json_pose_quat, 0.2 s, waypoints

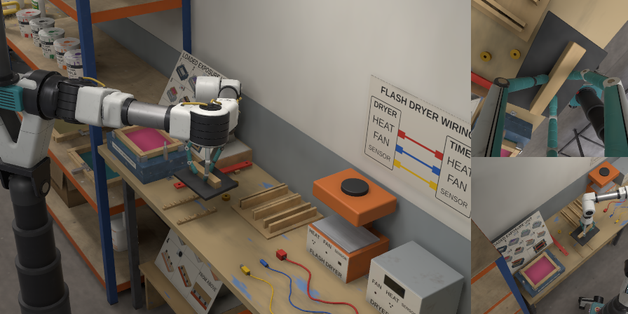R 341 -449 164, -2 1 -100, -85 52 2, 39, tips 0 -8 199, 26 24 200, -26 24 200. Base. Camera -1400 -1221 1331, 81 31 -50, 37 -93 1
{"arm": {"position": [0.341, -0.449, 0.164], "rotation": [0.006, 0.490, -0.872, -0.007], "gripper": 0.039, "thumb": [0.000, -0.008, 0.199], "index": [0.026, 0.024, 0.200], "middle": [-0.026, 0.024, 0.200]}, "base": [0.000, 0.000, 0.000]}

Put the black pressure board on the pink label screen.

{"arm": {"position": [0.382, -0.390, 0.180], "rotation": [0.007, 0.485, -0.874, -0.016], "gripper": 0.024, "thumb": [0.000, 0.009, 0.193], "index": [0.025, 0.015, 0.200], "middle": [-0.026, 0.014, 0.199]}}
